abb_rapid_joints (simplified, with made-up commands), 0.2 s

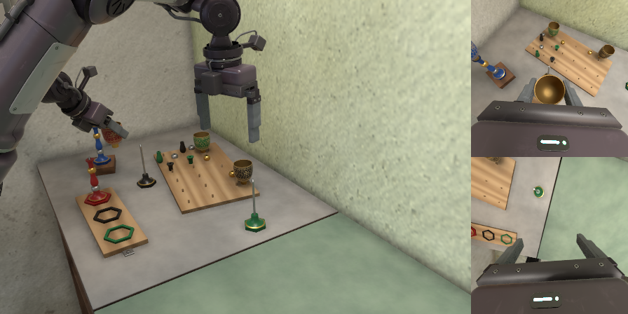R joints 147 28 -144 87 -75 49 132, 527 -263 1111, 0 0 -100, 0 -100 0, 110. L joints 118 44 -113 120 -68 -26 -14, 555 161 1010, 67 3 -74, 5 -100 0, 53. Torso joints 688. Base. Camera -41 -788 1406, 68 61 -42, 65 -76 -6
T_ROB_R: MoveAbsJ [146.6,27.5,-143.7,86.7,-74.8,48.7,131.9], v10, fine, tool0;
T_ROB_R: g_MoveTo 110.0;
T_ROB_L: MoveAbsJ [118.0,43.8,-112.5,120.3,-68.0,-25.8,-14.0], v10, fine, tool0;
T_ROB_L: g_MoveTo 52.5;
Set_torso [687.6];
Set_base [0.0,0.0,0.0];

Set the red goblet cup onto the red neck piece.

T_ROB_R: MoveAbsJ [146.5,27.6,-143.7,86.8,-74.7,48.5,132.0], v10, fine, tool0;
T_ROB_L: MoveAbsJ [122.9,47.2,-114.3,129.9,-73.3,-25.0,-4.5], v300, fine, tool0;
T_ROB_L: g_MoveTo 47.9;
Set_torso [688.4];
Set_base [0.0,0.2,0.0];
